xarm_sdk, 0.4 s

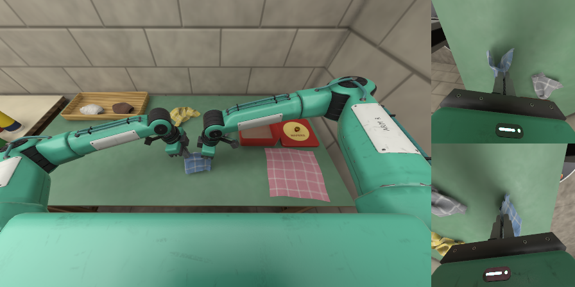R 451 44 115, 2 18 -98, -100 8 -1, 4. L 455 128 115, -3 -27 -96, 100 -4 -2, 3. Base. Head 0 54. Camera 128 1 659, 58 0 -81, 0 -100 0
right.set_servo_cartesian([450.9, 43.5, 115.4, -179.5, 10.5, -94.5])
right.set_gripper_position(34)
left.set_servo_cartesian([455.3, 128.3, 114.8, -179.1, 15.6, 88.0])
left.set_gripper_position(21)
base.move(0.0, 0.0, 0.0)
head.move(0.1, 54.3)

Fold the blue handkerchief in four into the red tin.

right.set_servo_cartesian([471.4, 11.8, 164.3, -179.6, 10.8, -91.6])
right.set_gripper_position(43)
left.set_servo_cartesian([472.5, 97.4, 162.0, -179.4, 14.4, 89.5])
left.set_gripper_position(0)
base.move(0.0, 0.2, 0.0)
